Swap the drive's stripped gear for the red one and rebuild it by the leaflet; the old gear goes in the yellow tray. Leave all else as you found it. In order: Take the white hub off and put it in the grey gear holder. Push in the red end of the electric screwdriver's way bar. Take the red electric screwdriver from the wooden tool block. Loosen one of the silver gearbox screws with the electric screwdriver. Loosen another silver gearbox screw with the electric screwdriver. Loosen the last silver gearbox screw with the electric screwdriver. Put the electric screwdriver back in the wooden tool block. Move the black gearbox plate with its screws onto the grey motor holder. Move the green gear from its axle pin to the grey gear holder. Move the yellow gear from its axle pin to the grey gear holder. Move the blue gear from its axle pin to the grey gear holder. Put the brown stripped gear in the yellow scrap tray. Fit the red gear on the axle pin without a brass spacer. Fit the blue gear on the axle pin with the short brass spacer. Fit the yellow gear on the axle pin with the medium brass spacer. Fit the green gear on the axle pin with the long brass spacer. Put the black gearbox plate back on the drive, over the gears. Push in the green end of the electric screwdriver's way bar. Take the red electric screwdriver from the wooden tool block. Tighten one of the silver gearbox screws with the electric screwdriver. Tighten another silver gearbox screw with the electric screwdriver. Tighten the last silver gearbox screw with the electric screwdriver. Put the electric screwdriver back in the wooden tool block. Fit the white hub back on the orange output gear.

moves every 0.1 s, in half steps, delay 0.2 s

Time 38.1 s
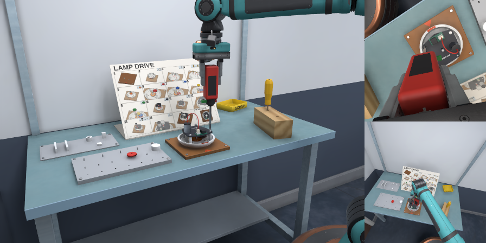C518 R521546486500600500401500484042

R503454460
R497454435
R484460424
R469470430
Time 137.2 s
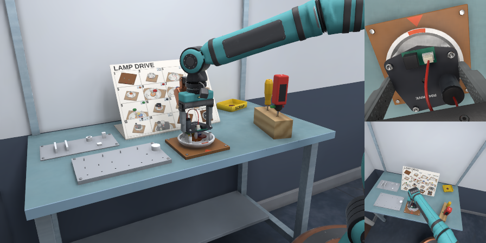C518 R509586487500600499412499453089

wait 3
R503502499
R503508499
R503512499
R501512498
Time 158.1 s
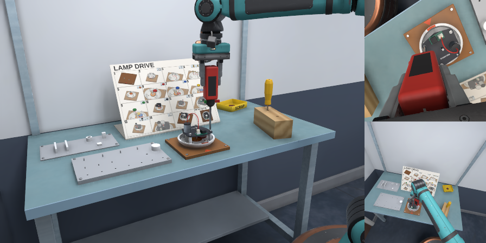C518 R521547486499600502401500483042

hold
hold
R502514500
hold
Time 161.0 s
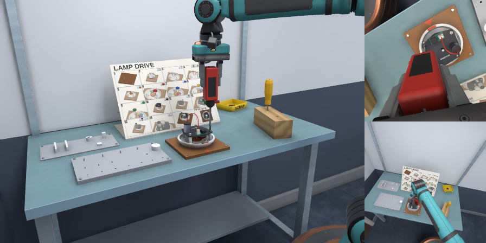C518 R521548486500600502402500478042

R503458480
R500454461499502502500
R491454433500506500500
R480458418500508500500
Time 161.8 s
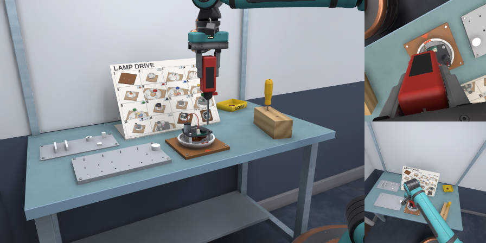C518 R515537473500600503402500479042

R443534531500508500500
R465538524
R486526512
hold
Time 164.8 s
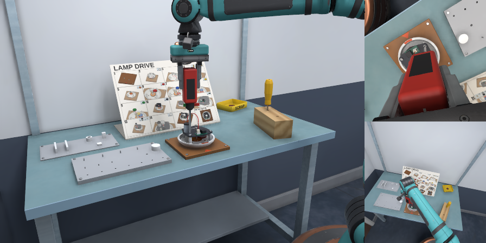C518 R504547477499600502401500483042

hold
hold
hold
hold
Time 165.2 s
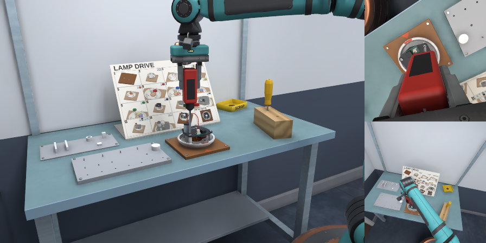C518 R504547477499600502401500483042

hold
hold
R502512500
hold
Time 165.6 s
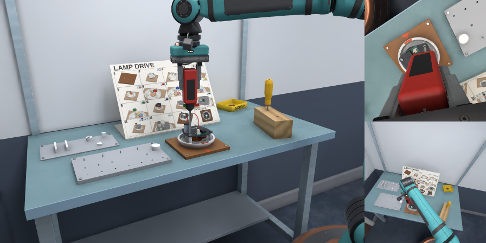C518 R504548477499600502401500483042

hold
hold
hold
hold
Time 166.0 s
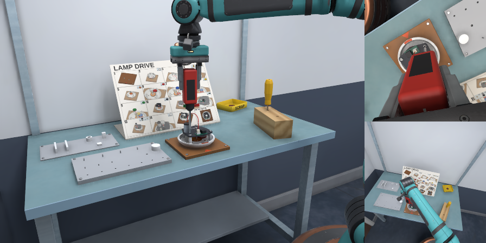C518 R504548477499600502402500482042

hold
R502512500
hold
hold
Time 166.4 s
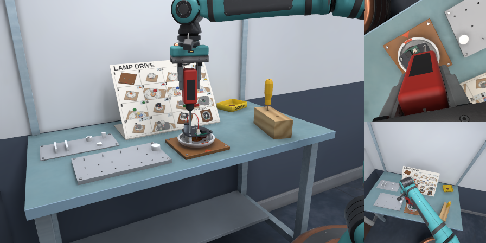C518 R504548477499600502402500481042

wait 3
R500506500
R500500500500500500500
R500498500500492500500
R502494500500486500500
R502484498500484500500
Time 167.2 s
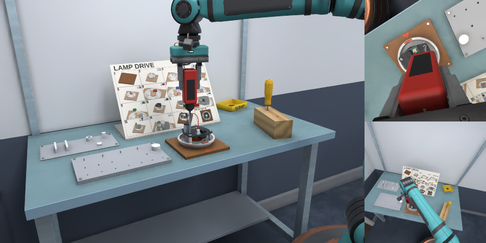C518 R504548477500600502402500481042

R502470498
R502438499
R502414499499498502500
R504404501
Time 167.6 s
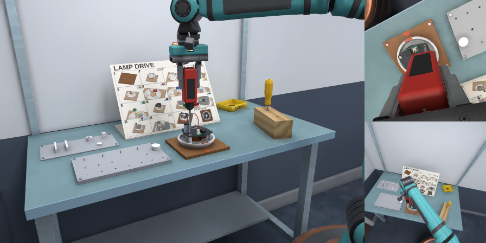C518 R504545477500600502403500474042

R507412506
R521434529500502500500
R539458554
R563478581500504500500
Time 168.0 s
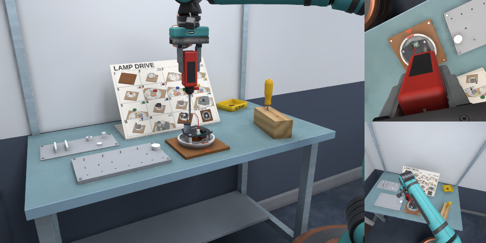C518 R504531478499600502404499474042

R579492598500504500500
R592500600502504501500
R601506598502504499500
R608510589
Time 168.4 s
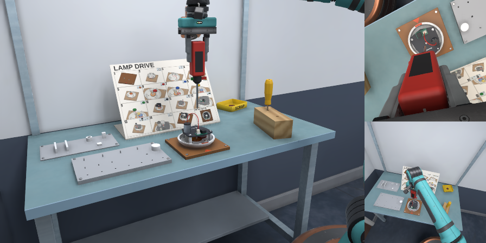C518 R514528491499600501403499476042

R616512582502504499500
R623514570
R628516561
R633516547500502500500
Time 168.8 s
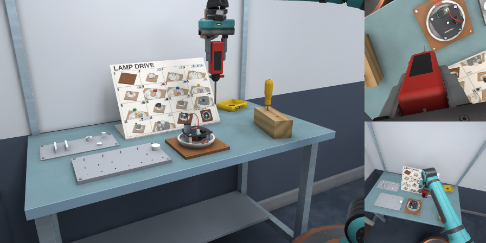C518 R532530506499600502403500478042

R635518537500504500500
R638518525
R640518514502504498500
R640518503
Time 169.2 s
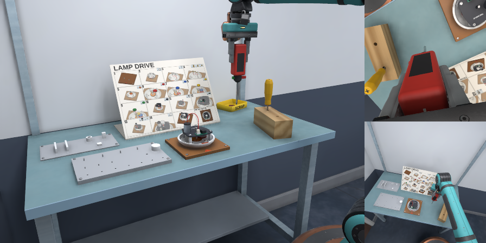C518 R554533515499600501402499479042

R638518493502504498500
R623516486500504498500
R601512485500504498500
R563506487
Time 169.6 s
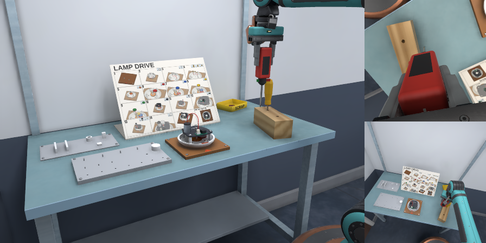C518 R577537516499600502402499481042

hold
R511500496
hold
hold
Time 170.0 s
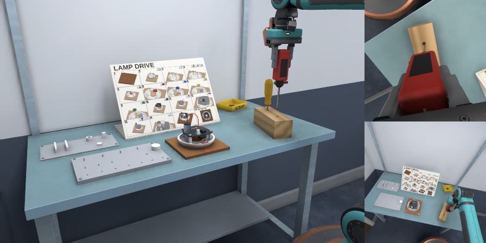C518 R587538514500600502402500483042

hold
hold
R502516498
R502536498
R502552498
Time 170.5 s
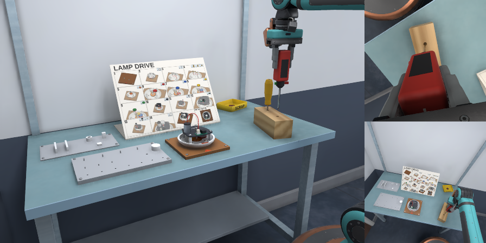C518 R587539514500600502402500483042

R500558500
R500568500
R502578500
R502572498
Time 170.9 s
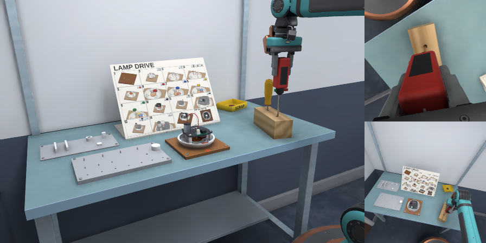C518 R587548514500600502402500483042

R502556498
R502530498
R502512498
hold
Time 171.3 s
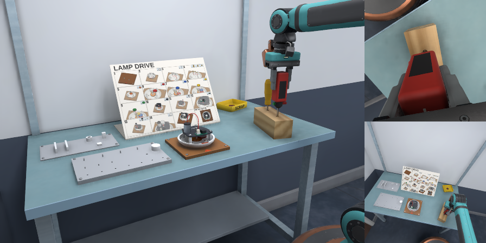C518 R587560514500600502402500483042

hold
R502498498500500500518
hold
hold
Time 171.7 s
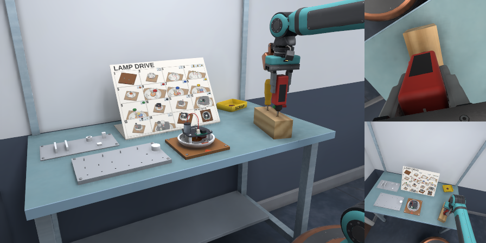C518 R587561514500600502402500483045

hold
R500494500
R500470500
R502442498
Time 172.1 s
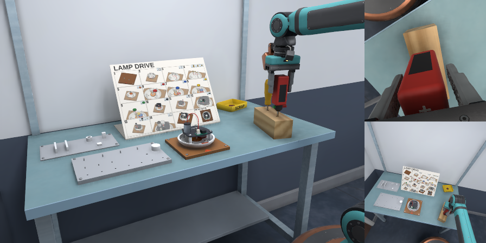C518 R587561514500600502402500483060

R502412498
R500398498
R489410494500504500500
R470434489500508500500
